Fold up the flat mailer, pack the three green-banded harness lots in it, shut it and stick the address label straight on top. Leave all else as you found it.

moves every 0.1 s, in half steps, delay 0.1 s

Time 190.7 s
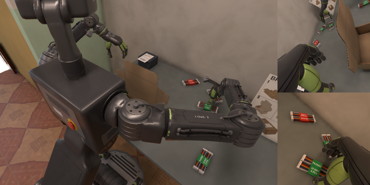C545 R607666410488599506544500590067t515506624i521588625m504588625r487589622l473588609e580600315 L471622451509600499401509513062t515492625i521415626m504415625r487414622l473412609e383620453

hold
hold
R498498498
R498496496
hold
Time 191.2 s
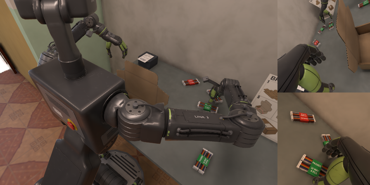C545 R607665410488599506544500590067t515506624i521588625m504588625r487589622l473588609e580600315 L471622451509600499401509513062t515492625i521415626m504415625r487414622l473412609e383620453

hold
hold
R502524502500502500500
R504548504
R502554502500502500500
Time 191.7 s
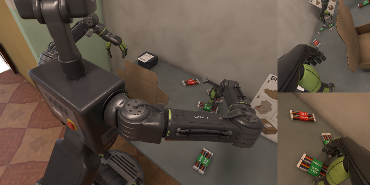C545 R607669410488599506545500589067t515506624i521588625m504588625r487589622l473588609e580601315 L471622451509600499401509513062t515492625i521415626m504415625r487414622l473412609e383620453

R500548500
R500542498
R498534500 L498498498
R498528500e499508514
R498520498
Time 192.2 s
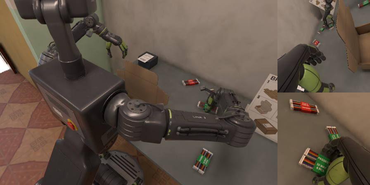C545 R607681411488599506545500589067t515506624i521588625m504588625r487589622l473588609e579607319 L471622451509600499401509513062t515492625i521415626m504415625r487414622l473412609e383620453

R500508498
R498502498
hold
Rt500506500i500495500m500495500r500495500l499497500
Rl499497500
Ri500495500r500495500l499499499
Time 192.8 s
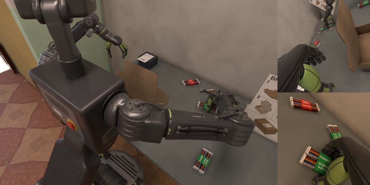C545 R608683411488599507546499589063t515508624i521585625m504587625r487586622l473585610e579607320 L471622451509600499401509513062t515492625i521415626m504415625r487414622l473412609e383620453

Rt500505500i500495500m500495500r500495500l499502498
Rt500504500i500495500m500495500r500495500
Rt500504500i500495500m500495500r500495500
Rt500504500i500495500m500495500r500495500l500497499
Rt500504500i500495500r500495500l500494500
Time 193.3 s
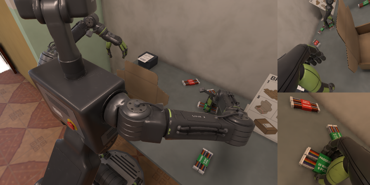C545 R608683411488599507545500589050t515514624i521578625m504581625r487579622l472585609e579607320 L471622451509600499401509513062t515492625i521415626m504415625r487414622l473412609e383620453

Rt500499500i501500500m500496500r500499500l500494500
Ri500501500m500496500l500494500
Rm500496501l500494500
Rt500503500i500498500m500501501r500499500
Rt501509499i500495499m500500499r500498499
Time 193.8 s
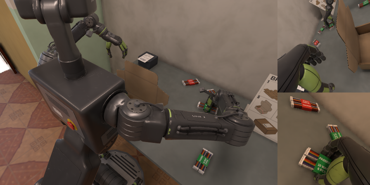C545 R608683411488599507546500589049t515513624i521577626m504576625r487577622l473575609e579607320 L471622451509600499401509513062t515492625i521415626m504415625r487414622l473412609e383620453

Rt501515498i500493499m500499499
Rt501515498i500493499m500497499r500498499
Rt500515498i500492499m500495500l500499500
hold
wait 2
R498474500
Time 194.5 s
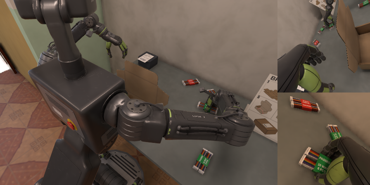C545 R608683411488599506546500589046t515516624i521576625m504576625r487577621l473573609e579608320 L471622451509600499401509513062t515492625i521415626m504415625r487414622l473412609e383620453

R498450498
R501436486500498500500
R501438464500494500500
R500440426500486500500
R497442389500478500500
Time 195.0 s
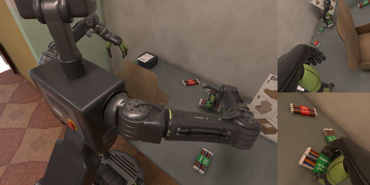C545 R608670405488599506543500590046t515516624i521576625m504576625r487577621l473573609e579602309 L471622451509600499401509513062t515492625i521415626m504415625r487414622l473412609e383620453

R488446369500474500500
R476454370500470500500
R454468392500468500500
R434478419500466500500
R413486437498462500500
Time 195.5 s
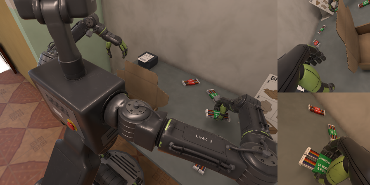C545 R601660374489599503518499598046t515516624i521576625m504576625r487576621l473573609e571598281 L471622451509600499401509513062t515492625i521415626m504415625r487414622l473412609e383621453

R396488446498458500500
R381490453500454498500
R371492458502452498500
R364492467502452498500
R366492475500452498500e486500479
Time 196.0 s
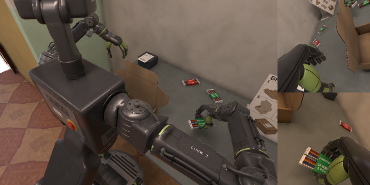C545 R571657361492600499478499598046t515516624i521576625m504576625r487576621l473573609e562595267 L471622451509600499401509513062t515492625i521415626m504415625r487414622l473412609e383621453

R369494486500452500500e496504494
R374496496500456500500e509504509
R385494509502462500500
R394496522502466500500
R392496542500470500500
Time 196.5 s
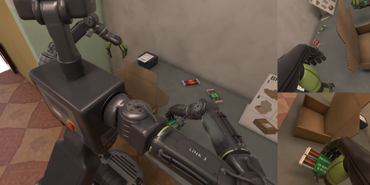C545 R539656360496600497442500582046t515516624i521576625m504576625r487576621l473573609e565596272 L471622451509600499401509513062t515492625i521415626m504415625r487414622l473412609e383621453

R387494559500472498500e571514624
R382494577502474498500e569516664
R381494585504476498500e551518695
R389496580502480500500e525520691
R406498569502484500500e503514665
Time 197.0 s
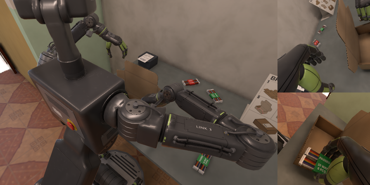C545 R511656376498600497425501566046t515516624i521576625m504576625r487576621l473573609e579600305 L471622451509600499401509513062t515492625i521415626m504415625r487414622l473412609e383620453

R438504547502490500500
R472516528
R499546518
R513572517502500502500
R519582520
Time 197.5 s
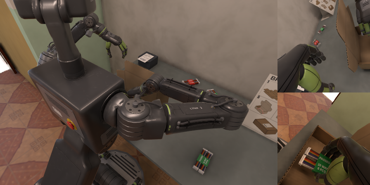C545 R497663389498600497420501560046t515516624i521576625m504576625r487576621l473573609e578608331 L471622451509600499401509513062t515492625i521415626m504415625r487414622l473412609e383620453

R519576520
R511560513
R506544504
R502532500
R500524500t499511499i499494499m500496499r501499500
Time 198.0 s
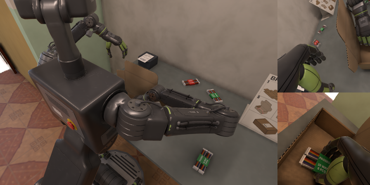C545 R501680393498600497420500560046t515516624i521576625m504576625r487576621l473573609e576616331 L471622451509600499401509513062t515492625i521415626m504415625r487414622l473412609e383620453

R500512498t500504500i500498500m500499500r500499500
Rt500499500i500501500m500501500r500501500l500501500
R500498498t500497500i500503500m500503500r500503500l500504500
Rt500496500i500505500m500505500r500505500l500506500
hold
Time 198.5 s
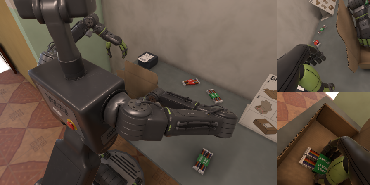C545 R501682393498600497420500560050t515513624i521578625m504578625r487578621l473575609e576617331 L471622451509600499401509513062t515492625i521415626m504415625r487414622l473412609e383620453

Ri500503500m500503500r500503500l500508500
hold
Rt500501500i500501500r500501500
hold
hold
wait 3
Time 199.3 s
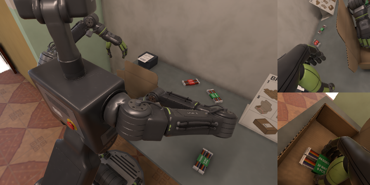C545 R501682393498600497420500560056t515512624i521582625m504582625r487582621l473584609e576617331 L471622451509600499401509513062t515492625i521415626m504415625r487414622l473412609e383621453

R500498496
hold
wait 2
R498478496
R496456494e508472501
R493438489
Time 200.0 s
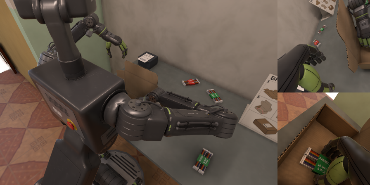C545 R501679392498600497420500560056t515512624i521582625m504582625r487582621l473584609e576614331 L471622451509600499401509513062t515492625i521415626m504415625r487414622l473412609e383621453

R487428483
R484418479
R482412473t500499500r500501500l500501500
R496414476500502500500
R518418479500504500500i500501500m500501500
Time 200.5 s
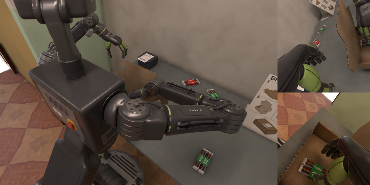C545 R497659387498600498420500560056t515511624i521582625m504582625r487583621l473585609e579604329 L471622451509600499401509513062t515492625i521415626m504415625r487414622l473412609e383621453

R548420478498508500500
R570418471498514502500i500501500m500501500r500501500
R593418467498518502500
R609422466498522502500t500499500i500501500m500501500l500501500
R621428467498526502500
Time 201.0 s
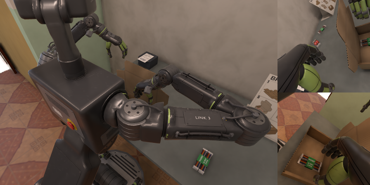C545 R511639381497600498426500567057t515511624i521583625m504583625r487584621l473586609e579595310 L471622451509600499401509513062t515492625i521415626m504415625r487414622l473412609e383621453

R627436470498528500500i500501500r500501500
R628448476498530500500
R624460484498532500500t500499500i500501500m500501500
R615476493498534500500
R610490505498536500500t500499500r500501500l500501500
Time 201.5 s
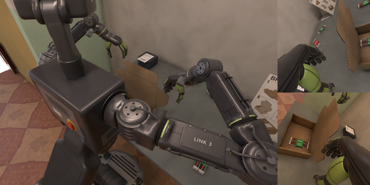C545 R547623374495600498449499586060t515510624i521584625m504584625r487585621l473587609e572593283 L471622451509600499401509513062t515492625i521415626m504415625r487414622l473412609e383621453

R611498515498540500500
R619500523498546500500t500499500i500501500m500501500e501496508
R626502532498554502500e508492521
R629502540500560500500t500499500r500501500l500501500
R633502544500564500500
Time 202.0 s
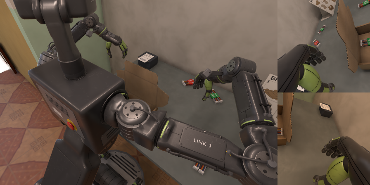C545 R575622379492600499484499599061t515509624i521585625m504585625r487585621l473588609e572593284 L471622451509600499401509513062t515492625i521415626m504415625r487414622l473412609e383620453

R633502548500568500500t500499500i500501500m500501500
R626502550500568500500
R620504552500568498500t500499500r500501500
R610504551500564498500e516484573
R598502550500560498500t500499500i500501500m500501500l500501500
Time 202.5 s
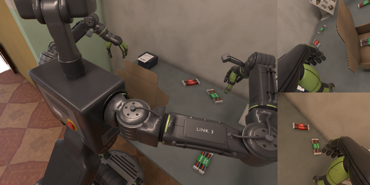C545 R610623391490599505543500590063t515508624i521586625m504586625r487586621l473589609e577591299 L471622451509600499401509513062t515492625i521415626m504415625r487414622l473412609e383620453

R580500548502552498500
R561504545502544498500t500499500r500501500
R544520548500540498500
R528538552500536498500t500499500i500501500m500501500
R513562561500534498500
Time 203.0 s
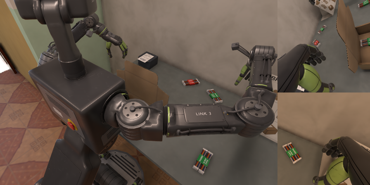C545 R631626406492599510580501560065t515507624i521587625m504587625r487588621l473590609e580589321 L471622451509600499401509513062t515492625i521415626m504415625r487414622l473412609e383621453

R501582568500532496500t500499500l500501500
R486602575500530496500e488534579
R474616580502528498500t500499500i500501500m500501500r500501500e481540591
R461626585502526498500e470548600
R456620579502522498500
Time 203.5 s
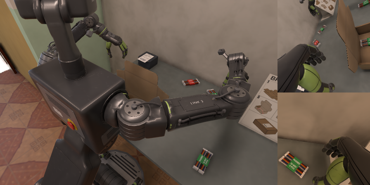C545 R630648423494599512593501537067t515506624i521588625m504588625r487588621l472591609e577596338 L471622451509600499401509513062t515492625i521415626m504415625r487414622l473412609e383620453

R468578550500514498500
R487526517
hold
hold
R504522500502504498500
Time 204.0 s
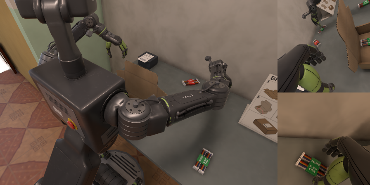C545 R624665434496599513596500527068t515506625i521588625m504588625r487589621l473591609e572604352 L471622451509600499401509513062t515492625i521415626m504415625r487414622l473412609e383620453

R508546505502508498500
R504556506500506500500
R502548502500504500500
R500542498
R498536496
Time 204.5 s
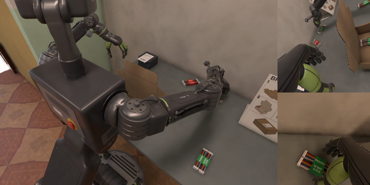C545 R626677436497599513597500522068t515506625i521588625m504588625r487589621l473591609e567612358 L471622451509600499401509513062t515492625i521415626m504415625r487414622l473412609e383620453

R498528496
R498520498
R498510498
R498502498
hold
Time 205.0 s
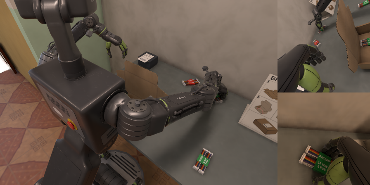C545 R626683436497599513598500522068t515506625i521588625m504588625r487589621l473591609e565615359 L471622451509600499401509513062t515492625i521415626m504415625r487414622l473412609e383620453

Rt500504500i500495500m500495500r500494500l500495500
hold
Rt500504500i500495500m500495500r500494500l500495500
Rt500504500i500495500m500495500r500495500l500495500
Rt500504500i500495500m500495500r500495500l500494500
Rt500504500i500495500m500495500r500495500l500495500
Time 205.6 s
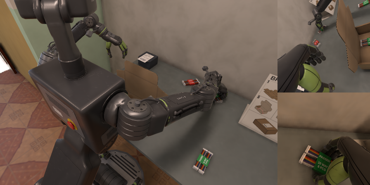C545 R626683436497599513597500522056t515511625i521581625m504581625r487581621l473582609e565615359 L471622451509600499401509513062t515492625i521415626m504415625r487414622l473412609e383620453

Rt500504500i500495500m500495500r500495500l500495500
Rt500504500i500495500m500495500r500495500l500494500
Rt500499500i500495500m500495500r500495500
Ri500501500m500498500r500501500l500495500
Rt500507500i500498500m500501500r501500500l500498500
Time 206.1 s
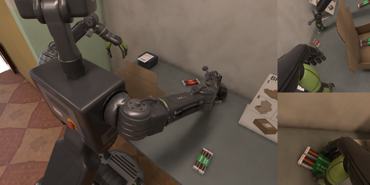C545 R626683436497599513597500522048t515513625i521575626m504575625r487574621l473574609e565615359 L471622451509600499401509513062t515492625i521415626m504415625r487414622l473412609e383620453

Rt500514498i500496499m500500499r501499500
Rt501517498i500492499m500498500
Rm500496499r500498500
Rt500515498i499490498m500494499l500499500
hold
Rr500497499
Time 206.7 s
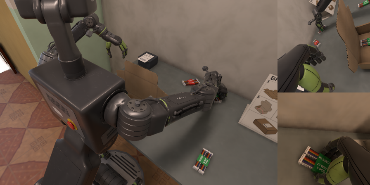C545 R626683436497599513597500522045t515515624i521575625m504575625r488575622l473572609e565615359 L471622451509600499401509513062t515492625i521415626m504415625r487414622l473412609e383620453

Ri500491499
hold
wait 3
R498474498
R498448496
R499428490
